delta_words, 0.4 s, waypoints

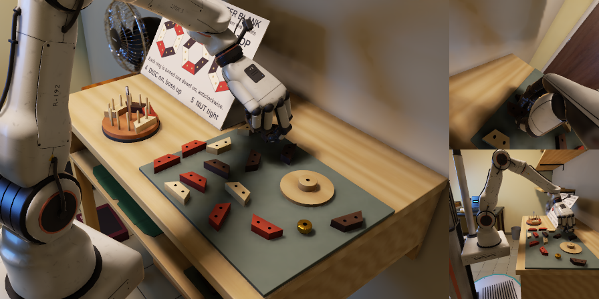R 113 604 949, 11 99 12, 75 0 -66, 21, tips 21 45 176, 34 87 178, 9 88 177, -14 57 90, -30 56 80. Base. Camera 661, 1 57 82, 100 -2 0

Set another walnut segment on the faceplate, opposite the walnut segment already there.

R left 76 up 46 away 10 cw 12 close 15t501513497i498492498m500494498r500501493l500501495
